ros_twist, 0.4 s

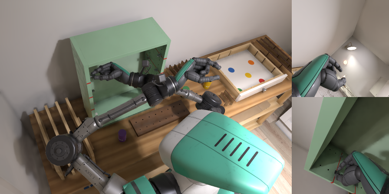R 563 158 400, 3 100 5, 100 -3 -5, 2, tips 15 34 125, 16 57 126, 6 44 68, -10 41 61, -21 40 55. L 282 -159 574, -63 -77 11, -76 58 -30, 9, tips 15 -30 124, 15 -65 125, 7 -43 74, -10 -40 66, -22 -39 59. Base. Camera -32 327 1126, 47 -34 -81, -46 -88 10

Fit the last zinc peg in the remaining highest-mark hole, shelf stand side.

right_twist: {linear: {x: 0.003, y: 0.007, z: -0.004}, angular: {x: 0.00, y: -0.02, z: -0.02}}
right_gripper: {position: 0.000}
right_thumb: {thumb_x: 0.000, thumb_y: 0.000, thumb_z: 0.000}
right_index: {index_x: 0.000, index_y: 0.000, index_z: 0.000}
right_middle: {middle_x: 0.000, middle_y: 0.000, middle_z: 0.000}
right_ring: {ring_x: 0.000, ring_y: 0.000, ring_z: 0.000}
right_little: {little_x: 0.000, little_y: 0.000, little_z: 0.000}
left_twist: {linear: {x: 0.000, y: 0.000, z: 0.000}, angular: {x: 0.00, y: 0.00, z: 0.00}}
left_gripper: {position: 0.009}
left_thumb: {thumb_x: 0.000, thumb_y: 0.000, thumb_z: 0.000}
left_index: {index_x: 0.000, index_y: 0.000, index_z: 0.000}
left_middle: {middle_x: 0.000, middle_y: 0.000, middle_z: 0.000}
left_ring: {ring_x: 0.000, ring_y: 0.000, ring_z: 0.000}
left_little: {little_x: 0.000, little_y: 0.000, little_z: 0.000}
cmd_vel: {linear: {x: 0.000, y: 0.000}, angular: {z: 0.000}}
